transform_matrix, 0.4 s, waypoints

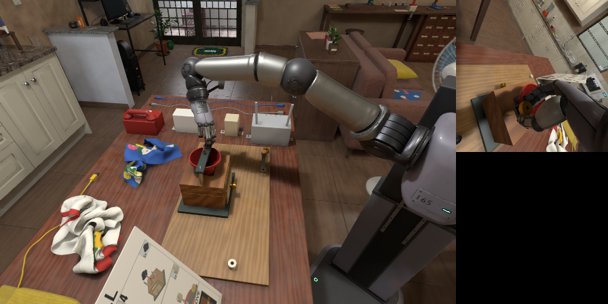R 337 -562 1061, 0 0 -100, 50 87 0, 29, tips 13 19 104, 20 60 105, 5 60 105, -8 34 55. Base. Camera 713 -104 1501, -54 -54 -65, -70 72 -1
matrix: -0.867 0.499 0.002 0.337 0.499 0.867 -0.001 -0.562 -0.002 0.000 -1.000 1.061; gripper: 0.029; thumb: 0.013 0.019 0.104; index: 0.020 0.060 0.105; middle: 0.005 0.060 0.105; ring: -0.008 0.034 0.055
base: 0.000 0.000 0.000

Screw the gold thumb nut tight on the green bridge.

matrix: -0.873 0.488 0.003 0.338 0.488 0.873 0.000 -0.561 -0.003 0.001 -1.000 1.060; gripper: 0.024; thumb: 0.013 0.023 0.104; index: 0.020 0.056 0.105; middle: 0.005 0.057 0.105
